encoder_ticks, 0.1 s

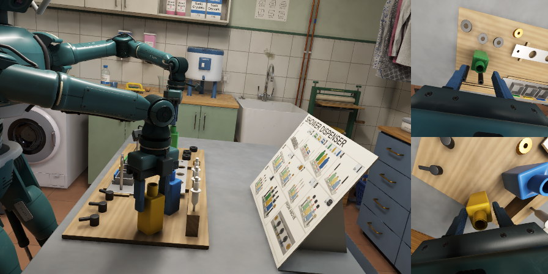R joints 95 51 -106 85 -85 78 -105, 517 -309 84, 0 0 -100, 66 75 0, 58. L joints 109 43 -114 86 -76 80 37, 522 255 150, 0 0 -100, -3 -100 0, 58. Torso joints 422. Base. Camera 590 -981 426, 5 96 -26, 99 -2 10
3133,2625,841,3018,1077,2939,854,58,3283,2535,749,3027,1187,2957,2473,58,422,0,0,2048

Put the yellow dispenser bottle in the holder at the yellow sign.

3133,2625,841,3018,1077,2939,854,19,3283,2536,749,3027,1187,2957,2473,58,422,0,0,2048
